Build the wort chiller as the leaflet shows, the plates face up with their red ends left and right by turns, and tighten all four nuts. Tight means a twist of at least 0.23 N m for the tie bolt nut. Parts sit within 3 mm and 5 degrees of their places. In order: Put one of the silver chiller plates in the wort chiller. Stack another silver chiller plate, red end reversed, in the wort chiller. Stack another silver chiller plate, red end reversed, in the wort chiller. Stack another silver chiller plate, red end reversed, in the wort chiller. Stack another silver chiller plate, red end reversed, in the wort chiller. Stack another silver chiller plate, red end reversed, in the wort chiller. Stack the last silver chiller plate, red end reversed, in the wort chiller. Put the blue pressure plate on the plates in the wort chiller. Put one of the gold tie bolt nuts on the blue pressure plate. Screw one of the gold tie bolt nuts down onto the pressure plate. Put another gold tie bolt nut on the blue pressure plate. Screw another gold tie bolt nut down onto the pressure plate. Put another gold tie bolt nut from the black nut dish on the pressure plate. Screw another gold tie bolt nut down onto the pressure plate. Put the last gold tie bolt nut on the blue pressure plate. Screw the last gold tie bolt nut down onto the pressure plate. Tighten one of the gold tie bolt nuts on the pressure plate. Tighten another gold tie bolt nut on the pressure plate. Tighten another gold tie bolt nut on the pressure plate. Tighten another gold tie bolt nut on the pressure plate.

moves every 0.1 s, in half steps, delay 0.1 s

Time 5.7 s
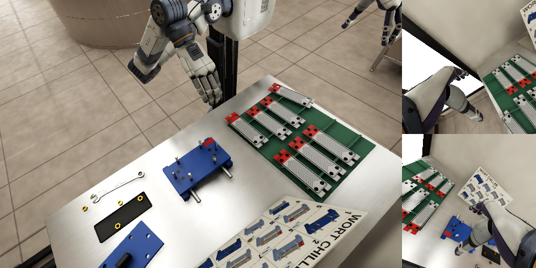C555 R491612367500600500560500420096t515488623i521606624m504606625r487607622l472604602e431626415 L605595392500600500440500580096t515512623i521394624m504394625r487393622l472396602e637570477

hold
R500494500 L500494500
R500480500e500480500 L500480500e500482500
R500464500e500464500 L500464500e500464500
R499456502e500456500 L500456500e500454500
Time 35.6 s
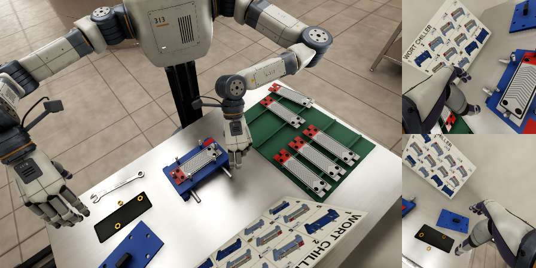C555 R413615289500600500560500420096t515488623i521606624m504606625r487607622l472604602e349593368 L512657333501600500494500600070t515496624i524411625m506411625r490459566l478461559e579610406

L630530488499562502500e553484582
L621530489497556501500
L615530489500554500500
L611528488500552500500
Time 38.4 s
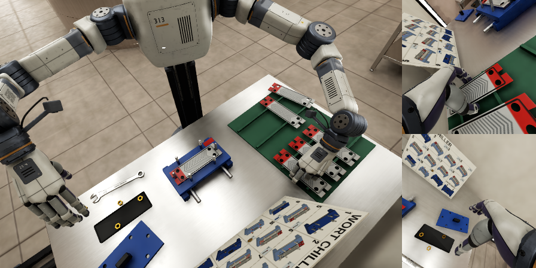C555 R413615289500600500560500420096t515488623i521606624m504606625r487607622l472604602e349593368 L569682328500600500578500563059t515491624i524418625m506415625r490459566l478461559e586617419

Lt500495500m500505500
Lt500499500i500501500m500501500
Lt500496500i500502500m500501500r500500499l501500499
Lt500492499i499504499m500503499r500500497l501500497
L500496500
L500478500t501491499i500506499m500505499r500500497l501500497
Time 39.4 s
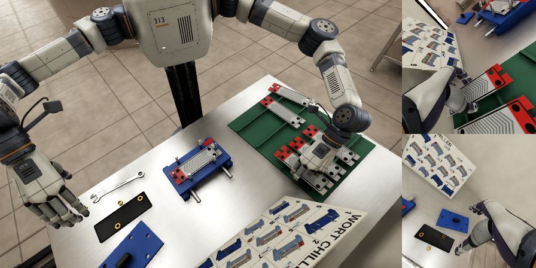C555 R413615289500600500560500420096t515488623i521606624m504606625r487607622l472604602e349593368 L568675328500600500579500561054t515489624i524420625m506419625r490460561l479461555e588614420

L416428525500534500500r500499497l500499498e505474497
L399438526500544500500e496474480
L388450522502550501500
L379468516502558501500r499499498l500499499
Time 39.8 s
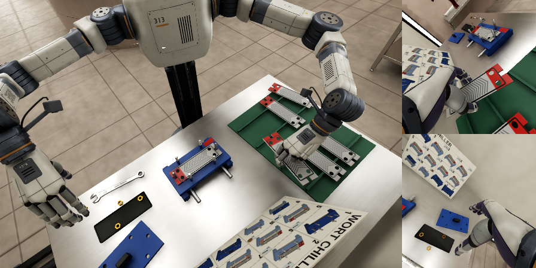C555 R413615289500600500560500420096t515488623i521606624m504606625r487607622l472604602e349593368 L552660333501600500591500542054t515489624i524420625m506419625r490459558l479460553e589608420

L374484507502564501500
L373496503502566501500
L374500501500566500500e430504418
L373502503500568500500e420500417
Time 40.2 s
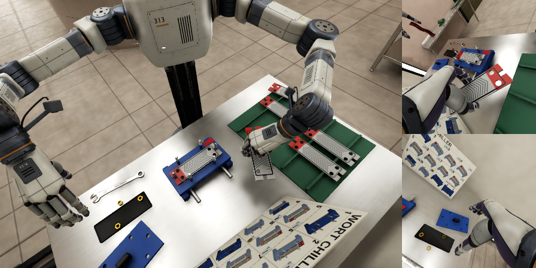C555 R413615289500600500560500420096t515488623i521606624m504606625r487607622l472604602e349593368 L527656335500600500600500500054t515489624i524420625m506419625r490458556l478459551e580609407

L373502503500568500500e409498418
L373502503502566501500e398496421
L375502502502564501500
L384500502500560500500
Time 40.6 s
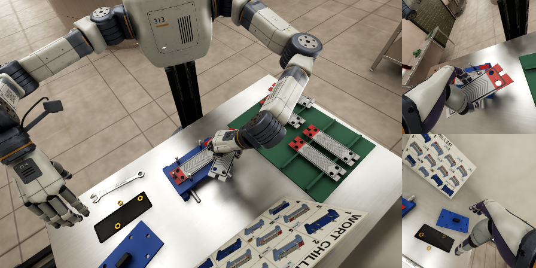C555 R413615289500600500560500420096t515488623i521606624m504606625r487607622l472604602e349593368 L501656336500600500589500454054t515489624i524420625m506419625r490458556l478459551e562609390

L396500502500554500500
L420500501500542500500
L447500502500528500500
L475500500498514499500
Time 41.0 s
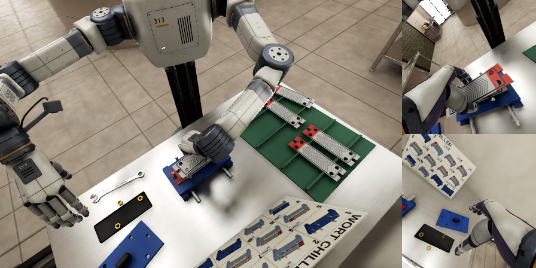C555 R413615289500600500560500420096t515488623i521606624m504606625r487607622l472604602e349593368 L480656336500600501565500424054t515489624i524420625m506419625r490458556l478459551e539608380

hold
hold
hold
hold
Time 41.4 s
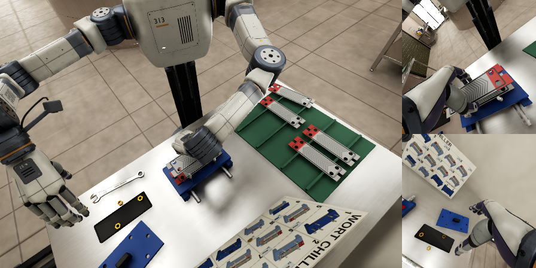C555 R413615289500600500560500420096t515488623i521606624m504606625r487607622l472604602e349593368 L477656336501600500560499420054t515489624i524420625m506419625r490458556l478459551e535608379

L497514503
L497530503
L497544503e495518503
L499548502e494514500
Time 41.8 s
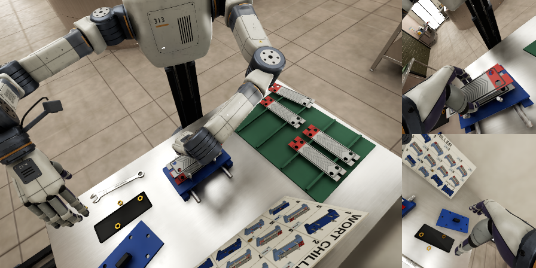C555 R413615289500600500560500420096t515488623i521606624m504606625r487607622l472604602e349593368 L476659337500600500560499420054t515489624i524420625m506419625r490458556l478459551e535609379

L500548500
L500544500
L500536500
L500526500
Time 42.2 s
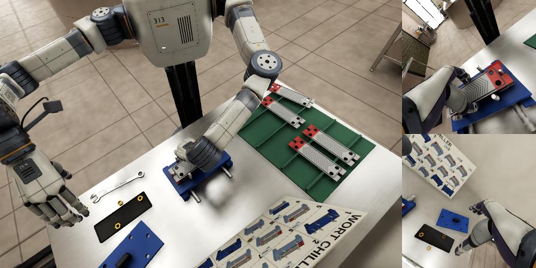C555 R413615289500600500560500420096t515488623i521606624m504606625r487607622l472604602e349593368 L476669337501600500560500420054t515489624i524420625m506419625r490458556l478459551e534613379

L500514500
hold
hold
hold
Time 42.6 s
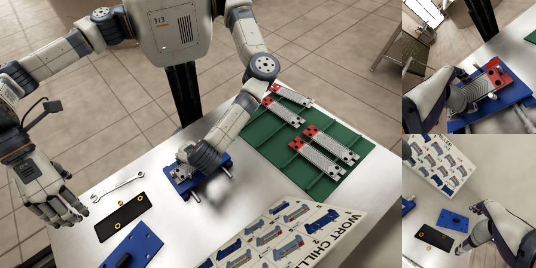C555 R413615289500600500560500420096t515488623i521606624m504606625r487607622l472604602e349593368 L476672337500600500560499420054t515489624i524420625m506419625r490458556l478459551e533615380

Lt500495500i500503500m500502500
Lt500499500i500499500m500500501
Lt500502500i500498500m500498500
Lt500504500i500496500m500496500
Lt500507500i500492500m500492499r500501502l500500502
Ll500501504
Lt500503500m500496500r500501506l500501503
Lr500501504l501502503
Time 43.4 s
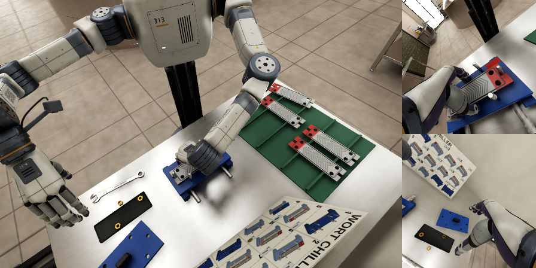C555 R413615289500600500560500420096t515488623i521606624m504606625r487607622l472604602e349593368 L476672337500600500560499420069t515496625i524412625m506412625r490459558l478459553e533615380

Ll501501503
L500498500r500500502l501501503
L500484500r500500502
L500462500r500500502l500500502
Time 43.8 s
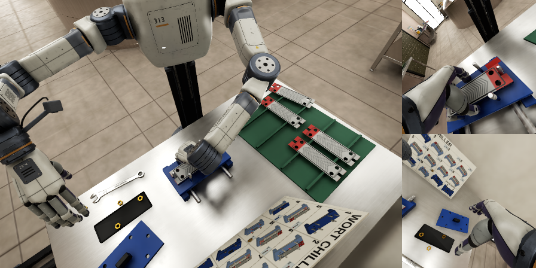C555 R413615289500600500560500420096t515488623i521606624m504606625r487607622l472604602e349593368 L476672337500600500560500420070t515496625i524411625m506411625r490460562l479461557e533615380

L508436501500498500500r500500502
L521412500500492500500r500500502
L556422503502476501500e573466515
L602458504502456501500e615484541
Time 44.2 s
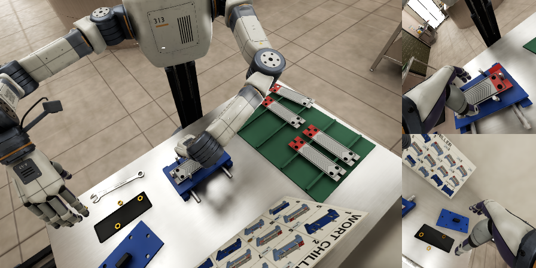C555 R413615289500600500560500420096t515488623i521606624m504606625r487607622l472604602e349593368 L478661337501600500562499421070t515496625i524411625m506411625r490460565l478461559e537610380

L639492507500442500500e637502563
L649506506499438502500e633508577
L647512508499438502500e620506585
L645518507502440501500
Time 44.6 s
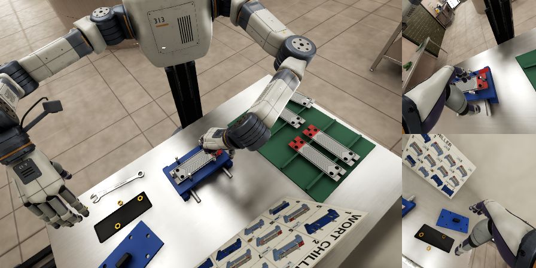C555 R413615289500600500560500420096t515488623i521606624m504606625r487607622l472604602e349593368 L502656338501600500586499448070t515496625i524411625m506411625r490460566l478461559e562608391

L641520506500440500500
L643526506500440500500
L643528506500440500500e565500586
L645528507500440500500e555496583
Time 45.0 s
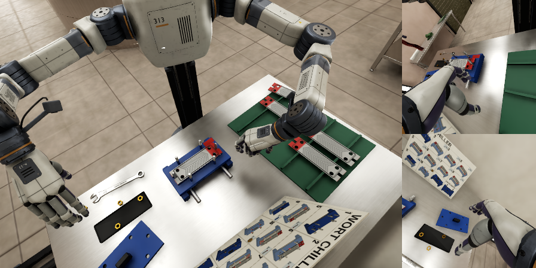C555 R413615289500600500560500420096t515488623i521606624m504606625r487607622l472604602e349593368 L531660339500600500599500489070t515496625i524411625m506411625r490460566l478461559e581611409

L645528507500440500500e545498576
L643528506500440500500e536500571
L635524504500442500500e527498559
L627524505501446498500e520498549
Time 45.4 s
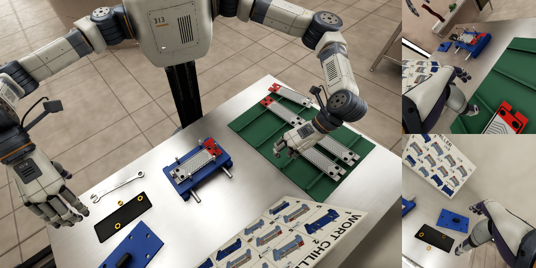C555 R413615289500600500560500420096t515488623i521606624m504606625r487607622l472604602e349593368 L561665340500600500595500531070t515496625i524411625m506411625r490460566l478461559e591610424

L606520505499454497500e515498537
L577514504498468499500
L546508502500480500500
L519504500
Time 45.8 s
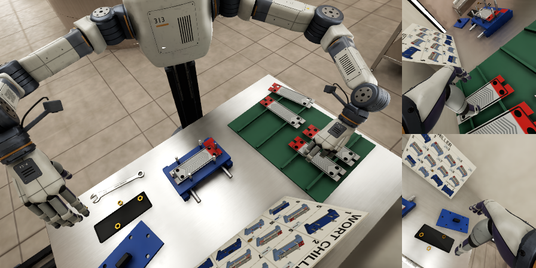C555 R413615289500600500560500420096t515488623i521606624m504606625r487607622l472604602e349593368 L583670341500600500580500560070t515496625i524411625m506411625r490460566l478461559e594610432

hold
hold
hold
L500516500
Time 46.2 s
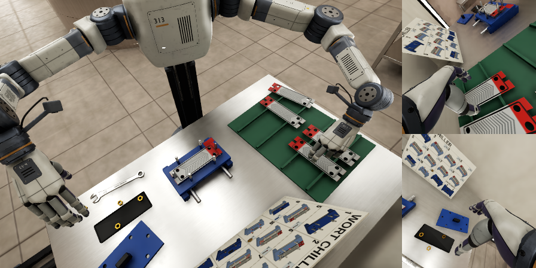C555 R413615289500600500560500420096t515488623i521606624m504606625r487607622l472604602e349593368 L585670341500600501578500563070t515496625i524411625m506411625r490460566l478461559e594610432

L502532501
L502544501
L501546498
L498542499
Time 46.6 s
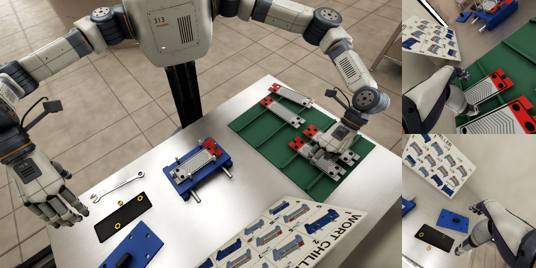C555 R413615289500600500560500420096t515488623i521606624m504606625r487607622l472604602e349593368 L586675341500600501578500563070t515496625i524411625m506411625r490460566l478461559e593612432

L500530500
L500518500
hold
hold
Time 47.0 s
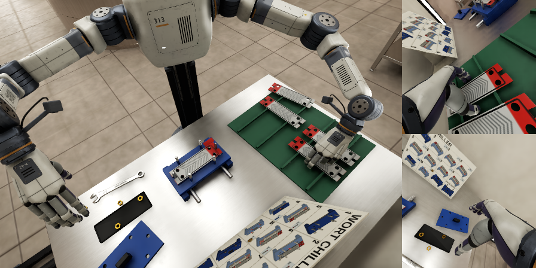C555 R413615289500600500560500420096t515488623i521606624m504606625r487607622l472604602e349593368 L586682341500600501578500563070t515496625i524411625m506411625r490460566l478461559e592615431

hold
Lt500489500i500505500m500510500
hold
Lt500497500i500505500m500505500
Lt500503500i500505500
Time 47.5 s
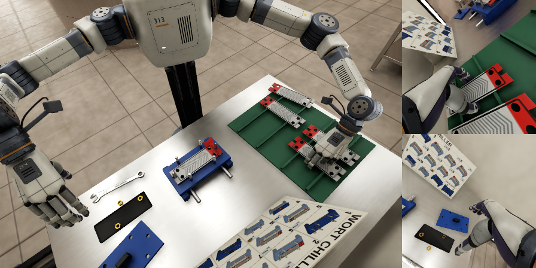C555 R413615289500600500560500420096t515488623i521606624m504606625r487607622l472604602e349593368 L585682341500600501578500563057t515489625i524414625m506418625r490460566l478461559e592615430

Li500505500
Lt500496500i500501500m500503500
Lt501491499i499502500m500505499r500500497l501499498
Lt501490499
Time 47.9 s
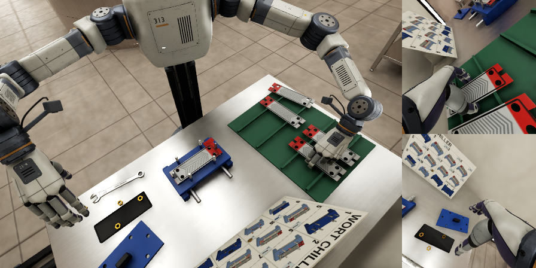C555 R413615289500600500560500420096t515488623i521606624m504606625r487607622l472604602e349593368 L585682341500600501578500563057t515491625i524419625m506418625r490460566l478461559e592615430

L500488500t500491499i500504500m500506499r500500497l501499497
L500466500r500500497
L489442503498496499500i500505499l500500498
L468426507500490500500r500500497l500500498e519464531
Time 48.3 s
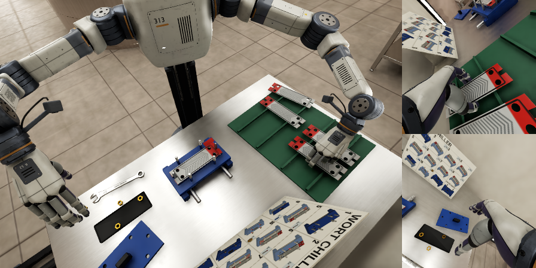C555 R413615289500600500560500420096t515488623i521606624m504606625r487607622l472604602e349593368 L585679341500600501578500563054t515488624i524419626m507419625r490460562l479460556e592614431

L444420511500482500500l500500498e522456541
L420420514500474500500i500503500r500499497l500499498
L401432514500466500500
L387444510499458502500t500491499r500499498l500499498
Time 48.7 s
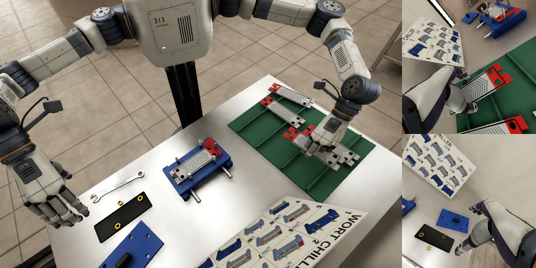C555 R413615289500600500560500420096t515488623i521606624m504606625r487607622l472604602e349593368 L575664343500600500570500572054t515489624i524420625m507420625r490460559l478460554e597607438

L380462501499454502500
L378482494501452503500
L373494488501448503500t500491500r500499499l500499499
L372498488499446502500
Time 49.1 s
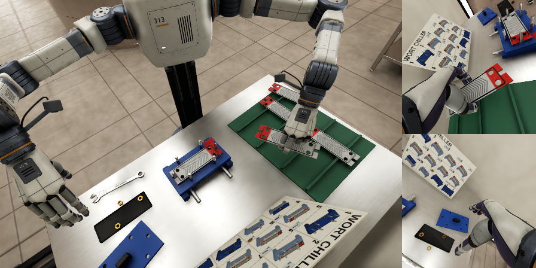C555 R413615289500600500560500420096t515488623i521606624m504606625r487607622l472604602e349593368 L552656344500600500545499589054t515489624i524419625m507420625r490459557l478459552e597603439

L370500485499444502500e463520408
L370502485499444502500r499499499e445524390
L370500485500444500500e426528377
L370500485500444500500e409530374
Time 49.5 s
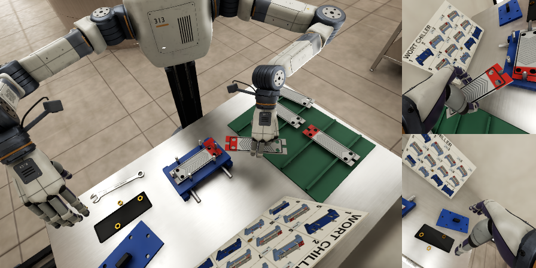C555 R413615289500600500560500420096t515488623i521606624m504606625r487607622l472604602e349593368 L526656341500600501508499600054t515489625i524419625m507420625r490458556l478458551e590607422

L370502485500444500500e388530373
L370502485500446500500e369526380
L373502488500448500500e359526396
L384500490500450500500e361516415
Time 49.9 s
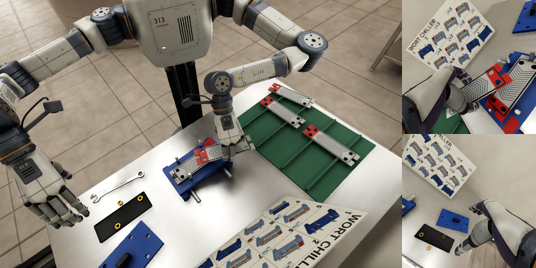C555 R413615289500600500560500420096t515488623i521606624m504606625r487607622l472604602e349593368 L499656338499600500470500595054t515489625i524419625m507420625r489457556l478458551e568613397

L402500491500458500500e379494433
L428500494500470500500e412478455
L457500497500482500500e444474471
L482500498500492500500e475486488
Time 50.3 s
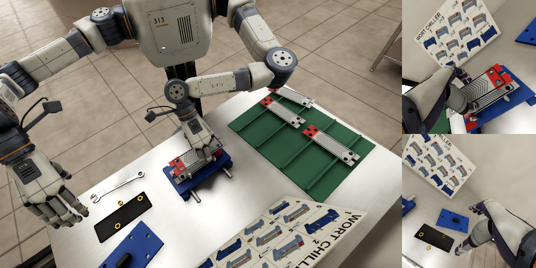C555 R413615289500600500560500420096t515488623i521606624m504606625r487607622l472604602e349593368 L479656337499600500444500583054t515489625i524419625m507420625r489457556l478458551e544613383

Le491494495
hold
hold
L501512503e503490499
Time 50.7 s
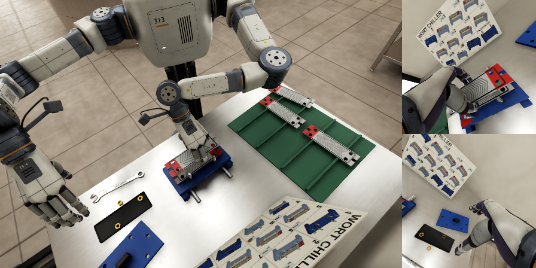C555 R413615289500600500560500420096t515488623i521606624m504606625r487607622l472604602e349593368 L477657336500600500440500580054t515489625i524419625m507420625r489457556l478458551e541611381

L503528503e504488499
L504540501e502498501
L502546501e499510502
L500546500e497520503
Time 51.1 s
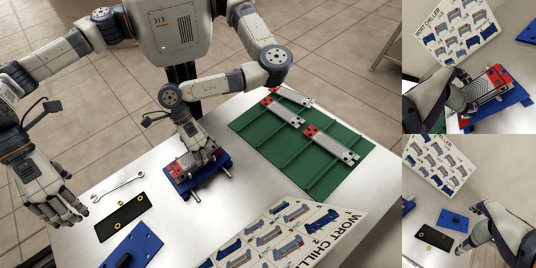C555 R413615289500600500560500420096t515488623i521606624m504606625r487607622l472604602e349593368 L477661337500600500441500580054t515489625i524419625m507420625r489457556l478458551e542610381

L500542500
L500534500
L499524502
L499512502
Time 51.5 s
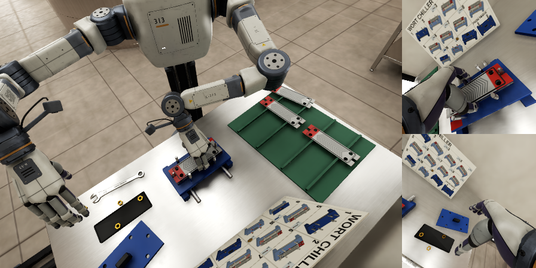C555 R413615289500600500560500420096t515488623i521606624m504606625r487607622l472604602e349593368 L477670337500600500441500580054t515489625i524419625m507420625r489457556l478458551e541614382

hold
L500500500
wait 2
Lt500495500i500502500m500503500
Lt500499500i500500501m500501500
Lt500502500i500498500m500498500
Lt500504500i500496500m500496500
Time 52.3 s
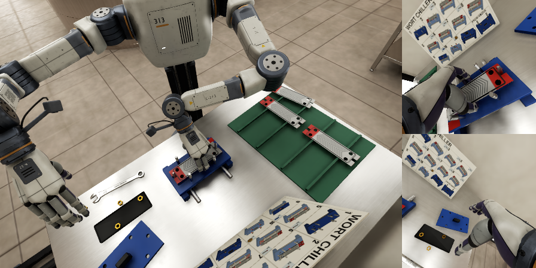C555 R413615289500600500560500420096t515488623i521606624m504606625r487607622l472604602e349593368 L477671337500600500441500580055t515489625i524419625m507419626r489457556l478458551e541615382

Lt500508500i500492500m500491500r500501502l500501501
Lt500506500m500493500r500502506l501502504
Lt500503500r500501505l500501503
Ll501502505
